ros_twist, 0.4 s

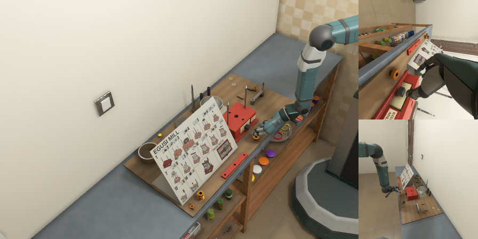R 436 -392 97, 3 -76 -65, 100 2 1, 41, tips 14 9 125, 16 86 126, 6 43 81. Base. Camera 1493 189 1378, -48 -51 -71, -67 74 -8

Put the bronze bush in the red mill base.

twist: {linear: {x: 0.000, y: 0.000, z: 0.002}, angular: {x: 0.00, y: 0.00, z: 0.00}}
gripper: {position: 0.096}
thumb: {thumb_x: 0.002, thumb_y: -0.033, thumb_z: -0.004}
index: {index_x: 0.015, index_y: 0.036, index_z: -0.005}
middle: {middle_x: 0.002, middle_y: 0.127, middle_z: 0.070}
cmd_vel: {linear: {x: 0.000, y: 0.000}, angular: {z: 0.000}}
